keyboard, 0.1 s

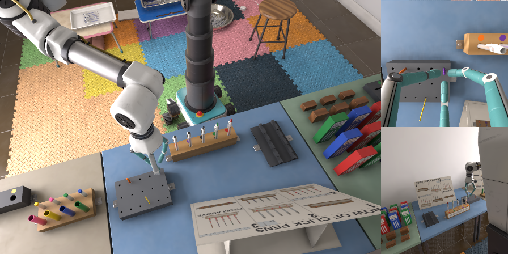R -138 691 305, 0 100 0, 97 0 -22, 16, tips 0 -14 199, 12 7 200, -13 8 199. Camera 1556, -4 84 54, 100 4 0

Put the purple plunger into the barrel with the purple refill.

> f7 s1 x1
